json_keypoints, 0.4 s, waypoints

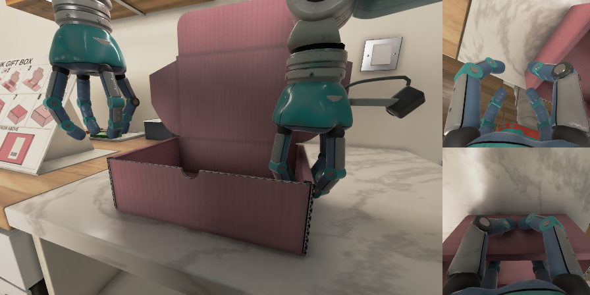R 408 35 39, -1 0 -100, -75 66 1, 11, tips 0 -12 121, 13 0 121, 0 12 121, -13 0 121. L 341 308 107, 0 -1 -100, 98 -20 1, 44, tips 0 28 123, 28 0 123, 0 -29 123, -29 0 123. Base. Head 24 14. Camera 163 38 146, 89 40 -24, 41 -91 0
{"right": {"points": [409.2, 34.9, 158.7, 419.7, 25.2, 38.5, 396.5, 45.5, 38.8], "thumb": [0.0, -11.8, 120.7], "index": [12.6, 0.0, 121.0], "middle": [0.0, 12.5, 120.7], "ring": [-12.6, 0.0, 121.3]}, "left": {"points": [340.5, 309.3, 227.5, 372.3, 301.8, 107.7, 309.9, 314.5, 107.3], "thumb": [0.0, 28.4, 123.1], "index": [28.3, 0.0, 122.9], "middle": [0.0, -28.7, 123.3], "ring": [-29.0, 0.0, 123.2]}, "base": [0.0, 0.0, 0.000], "head": [0.420, 0.243]}

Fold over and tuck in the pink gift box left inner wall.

{"right": {"points": [403.5, 41.8, 159.4, 409.9, 35.8, 39.3, 394.8, 49.0, 39.5], "thumb": [2.0, 2.2, 112.7], "index": [-9.4, -2.0, 106.0], "middle": [7.0, -4.5, 110.7], "ring": [3.5, -2.0, 112.3]}, "left": {"points": [333.7, 314.5, 225.1, 365.3, 305.0, 105.3, 302.9, 321.7, 104.9], "thumb": [0.0, 28.3, 122.6], "index": [28.0, 0.0, 122.4], "middle": [0.0, -28.8, 123.3], "ring": [-29.4, 0.0, 123.0]}, "head": [0.418, 0.243]}
